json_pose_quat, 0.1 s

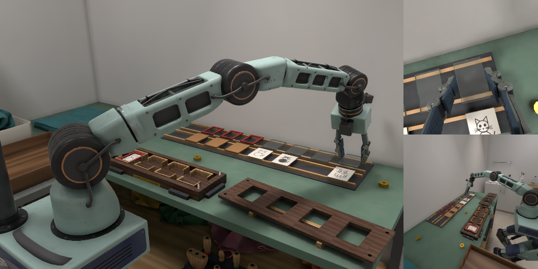R 767 -318 43, 42 0 -91, 0 -100 0, 55. Base. Camera -336 -601 512, 73 58 -35, 61 -79 -3
{"arm": {"position": [0.767, -0.318, 0.043], "rotation": [0.001, -0.977, 0.001, -0.215], "gripper": 0.055}, "base": [0.000, 0.000, 0.000]}

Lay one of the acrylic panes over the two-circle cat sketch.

{"arm": {"position": [0.755, -0.300, 0.070], "gripper": 0.047}}
